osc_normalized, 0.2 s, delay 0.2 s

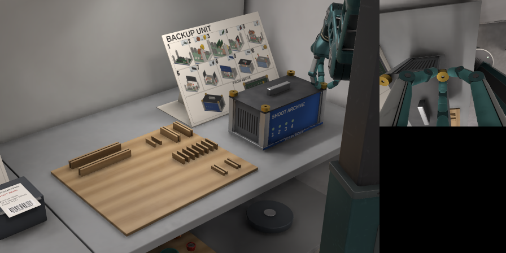R 542 -141 143, 0 1 -100, -99 13 0, 24, tips 0 -21 151, 18 10 151, -17 10 151. Base. Camera -926 557 816, 87 -17 -46, -19 -98 -1

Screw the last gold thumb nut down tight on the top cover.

[-0.005, -0.002, 0.002, 0.005, -0.001, 0.635, 0.70, 0.000, 0.000, 0.000, 0.000, 0.000, 0.000, 0.000, 0.000, 0.000, 0.000, 0.000, 0.000]
